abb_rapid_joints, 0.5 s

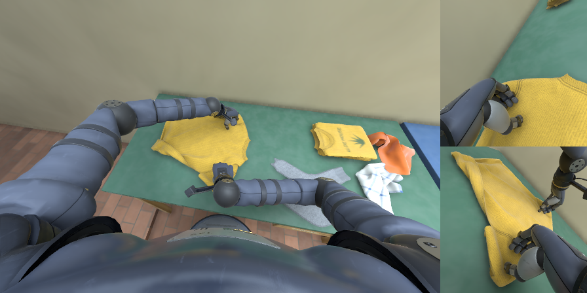R joints 35 19 -88 125 -2 -101 82, 326 22 816, 2 1 -100, 99 13 2, 26, tips 15 26 124, 21 67 125, 4 67 125, -12 68 121, -28 69 109. L joints 73 16 -100 70 62 -35 27, 619 -26 816, 1 -2 -100, -74 67 -2, 25, tips 15 -27 124, 21 -67 125, 4 -67 125, -12 -67 121, -27 -70 110. Torso joints 712. Base. Head 3 58. Camera 118 4 1409, 53 3 -85, 5 -100 0
T_ROB_R: MoveAbsJ [34.8,18.6,-88.3,124.5,-2.3,-100.9,82.0], vmax, fine, tool0;
T_ROB_R: g_MoveTo 25.6;
T_ROB_R: Set_thumb [14.8,26.3,124.1];
T_ROB_R: Set_index [21.1,66.8,125.3];
T_ROB_R: Set_middle [4.1,67.0,125.5];
T_ROB_R: Set_ring [-12.4,67.6,121.4];
T_ROB_R: Set_little [-27.7,69.5,109.5];
T_ROB_L: MoveAbsJ [72.7,15.8,-99.9,70.3,61.8,-34.7,26.6], vmax, fine, tool0;
T_ROB_L: g_MoveTo 24.8;
T_ROB_L: Set_thumb [14.7,-27.0,124.4];
T_ROB_L: Set_index [20.9,-67.0,125.2];
T_ROB_L: Set_middle [3.9,-66.6,125.0];
T_ROB_L: Set_ring [-12.1,-67.1,121.4];
T_ROB_L: Set_little [-27.3,-69.9,109.7];
Set_torso [712.4];
Set_base [0.0,0.0,0.0];
Set_head [3.0,58.1];

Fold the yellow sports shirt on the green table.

T_ROB_R: MoveAbsJ [34.5,18.6,-88.6,124.6,-2.6,-101.1,82.1], vmax, fine, tool0;
T_ROB_R: g_MoveTo 16.2;
T_ROB_R: Set_thumb [15.8,35.2,122.7];
T_ROB_R: Set_index [21.1,62.2,124.3];
T_ROB_R: Set_middle [4.1,65.5,124.7];
T_ROB_R: Set_ring [-12.4,61.6,121.4];
T_ROB_R: Set_little [-27.7,64.0,109.5];
T_ROB_L: MoveAbsJ [72.5,15.9,-99.9,70.4,61.6,-34.6,26.7], vmax, fine, tool0;
T_ROB_L: g_MoveTo 26.3;
T_ROB_L: Set_thumb [16.8,-25.1,124.5];
T_ROB_L: Set_index [20.9,-67.2,125.3];
T_ROB_L: Set_middle [3.9,-67.0,125.1];
T_ROB_L: Set_ring [-12.2,-67.0,121.5];
T_ROB_L: Set_little [-27.2,-69.8,109.6];
Set_head [2.8,58.1];
